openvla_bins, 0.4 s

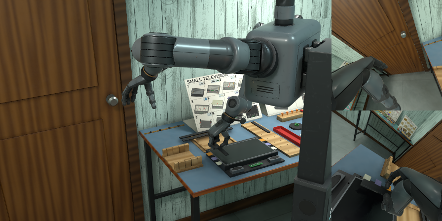R 247 174 1866, 13 90 42, -97 19 -12, 4, tips 17 31 109, 25 58 109, 6 45 64, -13 42 57. L -94 -30 1577, 5 92 38, 81 19 -56, 96, tips 17 13 122, 29 -106 123, 6 -107 125, -18 -107 121. Base. Camera 968, -5 -92 -39

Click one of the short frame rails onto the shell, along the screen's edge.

118 143 118 129 129 127 0 128 128 128 128 128 128 128 128 128 128 128 128 128 128 128 128 128 128 255 128 128 128 128 128 128 128 128 128 128 128 128 128 128 128
